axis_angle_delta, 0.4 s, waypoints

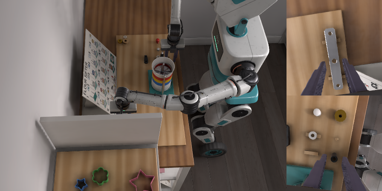R 351 -96 58, 0 0 -100, -100 0 0, 38. L 631 289 64, 0 -1 -100, 100 0 0, 41. Base. Camera 602 1020 1569, -5 -50 -86, -100 5 2

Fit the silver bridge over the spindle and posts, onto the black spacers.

right position: 0.0 0.0 -2.0; gripper: 0.0
left position: 0.0 0.0 0.0
base: 0.0 0.0 0.0
